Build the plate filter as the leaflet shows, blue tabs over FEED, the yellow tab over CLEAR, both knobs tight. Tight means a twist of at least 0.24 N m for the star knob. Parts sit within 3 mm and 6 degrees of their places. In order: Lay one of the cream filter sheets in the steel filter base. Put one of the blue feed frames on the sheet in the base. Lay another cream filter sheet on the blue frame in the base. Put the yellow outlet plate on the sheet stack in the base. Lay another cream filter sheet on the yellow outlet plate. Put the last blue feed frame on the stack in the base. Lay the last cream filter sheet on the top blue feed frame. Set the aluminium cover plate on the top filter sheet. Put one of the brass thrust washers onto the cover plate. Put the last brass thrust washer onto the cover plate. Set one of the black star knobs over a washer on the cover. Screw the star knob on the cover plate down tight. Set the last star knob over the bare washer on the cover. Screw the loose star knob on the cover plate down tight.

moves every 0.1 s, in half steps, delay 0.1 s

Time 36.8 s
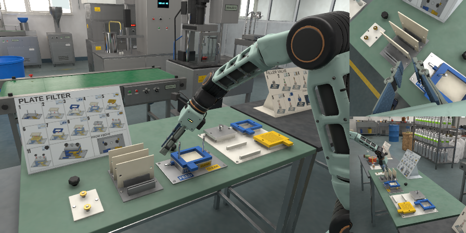C523 R497608442446584505507499600028e569509365

R440502497500442500500
R444508496499446503500
R452510498499454503500
R467506499499466503500
R478504499501478502500
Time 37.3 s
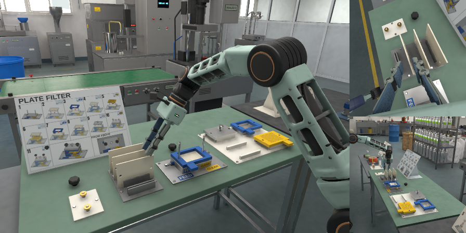C523 R482609442451584478458500591028e557522382

hold
R496500500
hold
R500500500
R499502498
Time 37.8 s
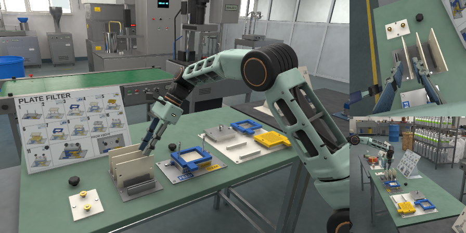C523 R481609442452584475453499588028e555525385

R492512495
R486524492
R479534489
R478536487498500501500
R482530490
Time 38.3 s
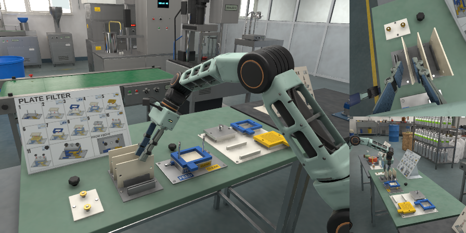C523 R477615440452584474452499588028e553526385

R490520495
R493512497
hold
hold
R502498499500500500472
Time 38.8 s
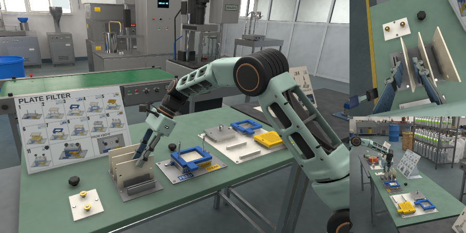C523 R475619439451583474453500588028e551528386

hold
R500500500
hold
hold
hold
